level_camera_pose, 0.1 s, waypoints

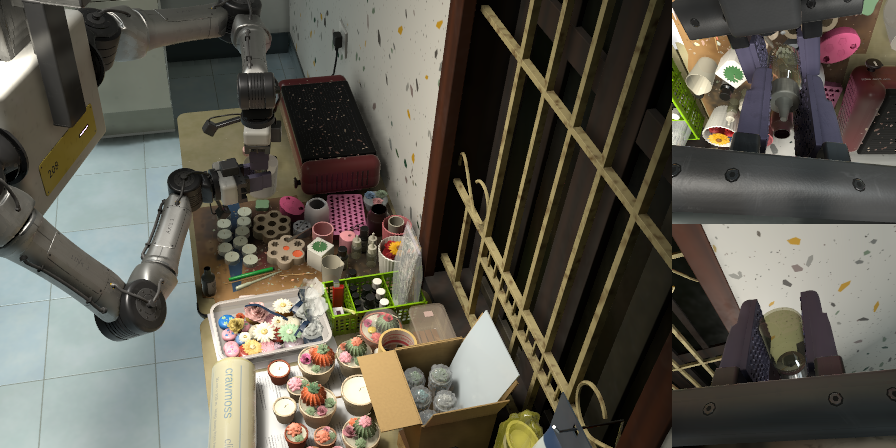R -130 1078 1359, 94 0 35, -35 0 94, 26. L -137 1035 1357, 0 100 0, -1 0 100, 20. Base. Camera 1279, 2 67 74, 100 -3 0
R468769590594500535465500594026 L466759589500600500499500600020 B500500500

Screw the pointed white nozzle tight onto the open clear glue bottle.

R467769590594500535465500594011 L466759589500600500543500590008
